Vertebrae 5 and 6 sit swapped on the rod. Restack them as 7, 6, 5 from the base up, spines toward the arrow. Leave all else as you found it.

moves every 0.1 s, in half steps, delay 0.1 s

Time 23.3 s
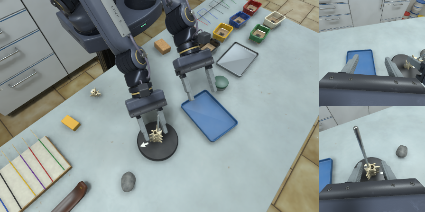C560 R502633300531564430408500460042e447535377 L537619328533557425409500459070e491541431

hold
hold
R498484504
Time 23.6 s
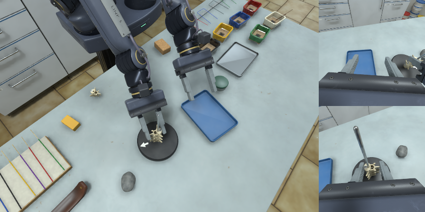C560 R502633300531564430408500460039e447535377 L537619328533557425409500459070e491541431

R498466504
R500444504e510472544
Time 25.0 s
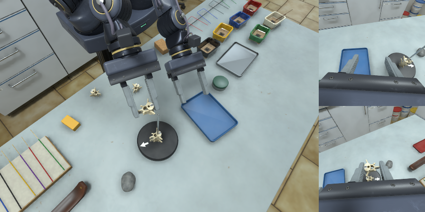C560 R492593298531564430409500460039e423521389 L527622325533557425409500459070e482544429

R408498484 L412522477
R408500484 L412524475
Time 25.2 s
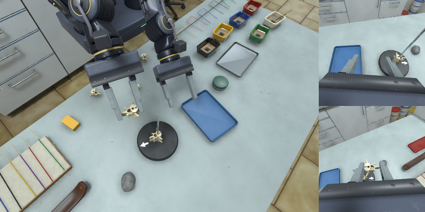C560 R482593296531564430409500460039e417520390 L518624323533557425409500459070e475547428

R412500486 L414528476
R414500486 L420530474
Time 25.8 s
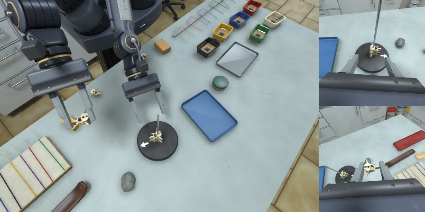C560 R459594292531564430409500460039e405519392 L497633314534557425409500459070e463558425

hold
R498496504
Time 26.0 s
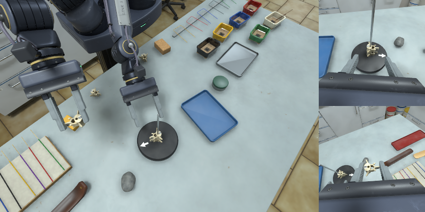C560 R456594291531564430408500460039e404520392 L496635313534557425409500459070e463561423

hold
hold
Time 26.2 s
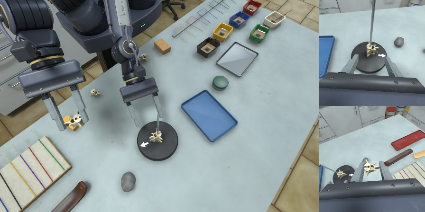C560 R456594291531564430408500460039e403520392 L496635313533557425409500459070e463561423

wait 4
L506504492
L510510478e533518480
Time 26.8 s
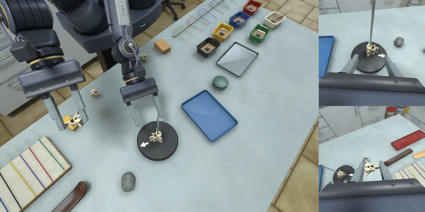C560 R456594291531564430408500460039e403520392 L496635313533557425409500459070e463561423

R503500503 L519518460e552534469
L524516449e560546466
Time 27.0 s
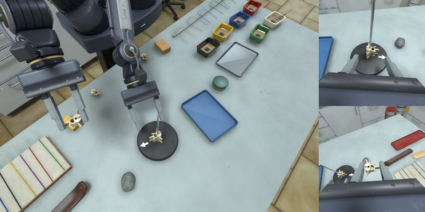C560 R456594291531564430408500460039e403520392 L497637309533557425409500459070e465563421

L524512454e553548472
L515502467
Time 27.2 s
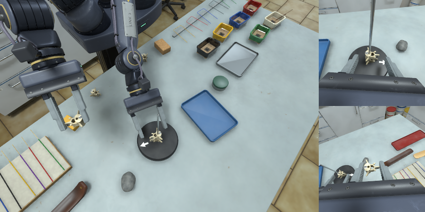C560 R457595291531564430408500460039e404519392 L500639304534557425409500459070e472567418

R498496504 L508498484
L502498496
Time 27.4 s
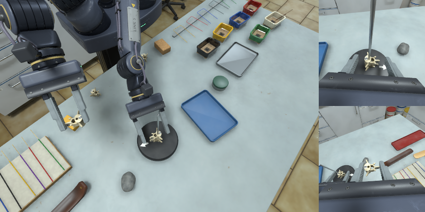C560 R457594291531564430408500460039e404519392 L501639300534557425409500459070e476572415

hold
hold
hold
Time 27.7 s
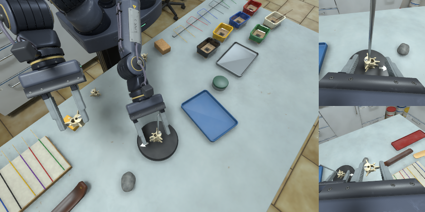C560 R456594291531564430408500460039e404519392 L501639300533557425409500459070e477572415

L501498503500500500464
hold
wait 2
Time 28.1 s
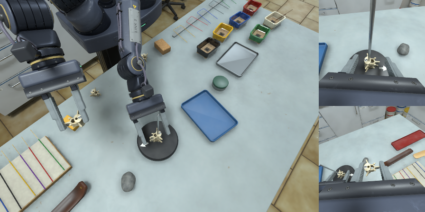C560 R456594291531564430408500460039e404519392 L502639300533557425409500459066e477572415

L498496504
hold
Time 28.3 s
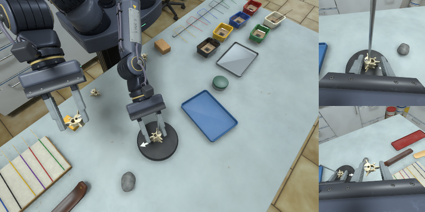C560 R457594291531564430408500460039e404519392 L502639300533557425409500459040e477572415

hold
hold
L499484502
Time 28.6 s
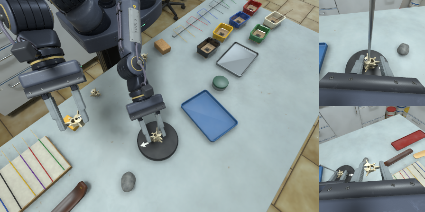C560 R457594291531564430408500460039e404519392 L502639300533557425409500459039e477572415

L501468503
L500448504
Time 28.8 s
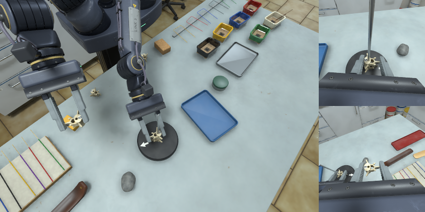C560 R457594291531564430408500460039e404519392 L502637300534557425409500459039e477572415

L500432504
L498418504
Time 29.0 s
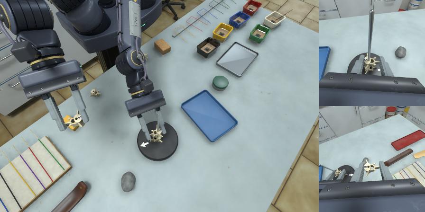C560 R456594291531564430408500460039e404519392 L502632300533557425409500459039e478569416

L501412503
L501408503
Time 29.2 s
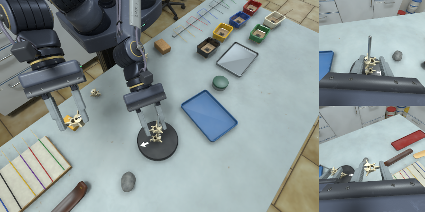C560 R457594291531564430408500460039e404519392 L501621300533557425409500459039e480562418

L501406503
L501410503
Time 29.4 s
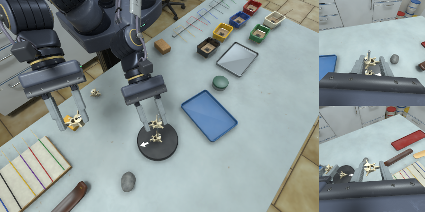C560 R456594291531564430408500460039e404519392 L501612300533557425409500459039e482558420

L501418503
L501426503
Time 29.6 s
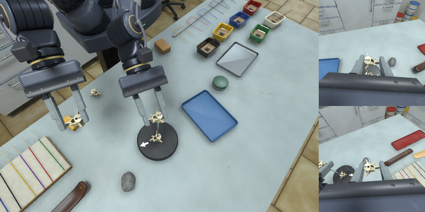C560 R457594291531564430408500460039e404519392 L501605300533557425409500459039e482556421

R503498503 L502436505
R519496507 L514460513
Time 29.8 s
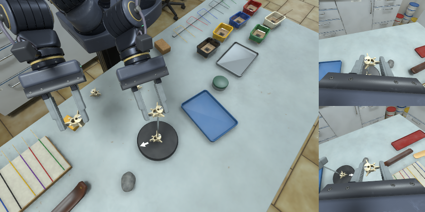C560 R457594291531564430408500460039e404519392 L502598300533557425409500459039e484554422

R541496512 L528474524
R565494517 L549486538
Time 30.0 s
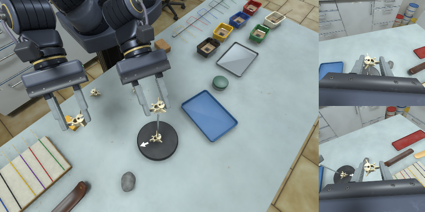C560 R459594291531564430408500460039e404519392 L503595301533557425409500459039e485552423

R583496521 L563490549
R593496523 L571496557
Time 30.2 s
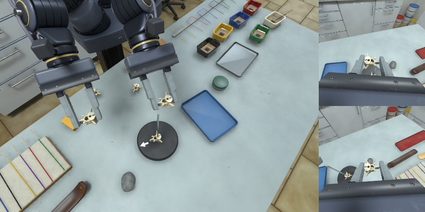C560 R466594293531564430408500460039e408519392 L509593305533557425409500459039e487548426

R597496523 L574498559
R594494521 L574500559
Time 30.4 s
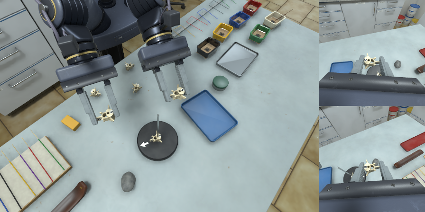C560 R476594295531564430408500460039e413519391 L516593311533557425409500459039e490542430

R596498522e555510486 L576502560
R593500523 L572502558
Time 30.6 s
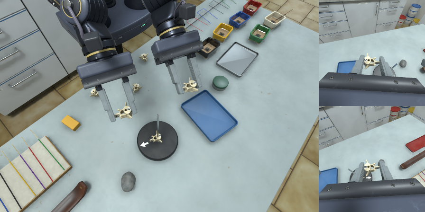C560 R486594297531564430408500460039e419520390 L524594316533557425409500459039e493538434

R585506522 L568502553
R561518515 L556502546
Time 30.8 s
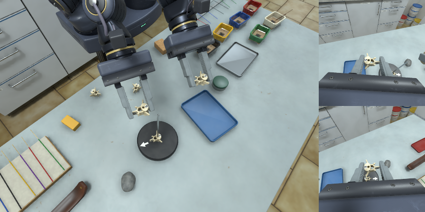C560 R495594299531564430408500460039e425521389 L531594322533557425409500459039e497534438

R533528509 L541500535
R513520506 L522498519
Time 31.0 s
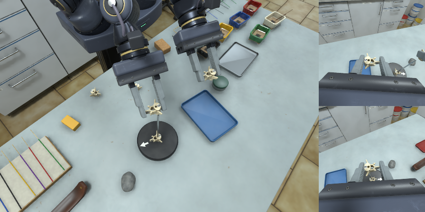C560 R501596300530564430408500460039e430522388 L537594326533557425409500459039e501532441

R502506505 L507500508
hold
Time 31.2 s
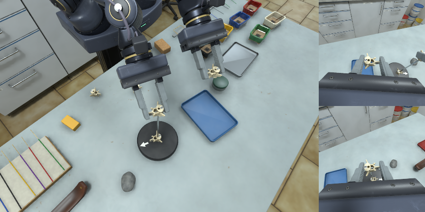C560 R502598300531564430408500460039e433523388 L539594327533557425409500459039e502531442

hold
hold
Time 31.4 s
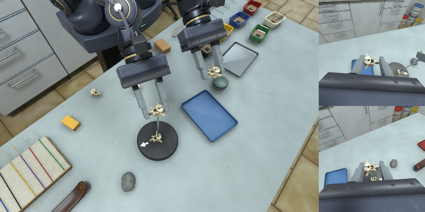C560 R502598300531564430408500460039e433523388 L539595327533557425409500459039e502531442

R499500502
R500502500
R499506502
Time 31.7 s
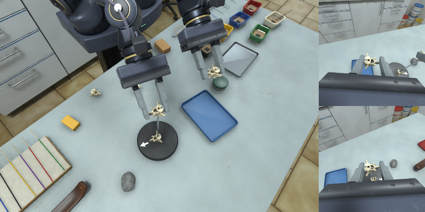C560 R502599300531564430408500460039e433523388 L539595327533557425409500459039e502531442

R499508502
R498508504
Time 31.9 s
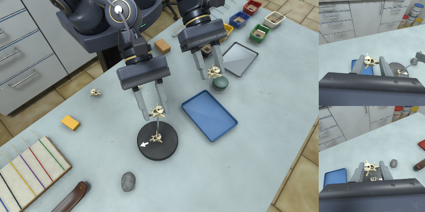C560 R502600300531564430408500460039e433523388 L539595327533557425409500459039e502531442

R499508502
R499508502
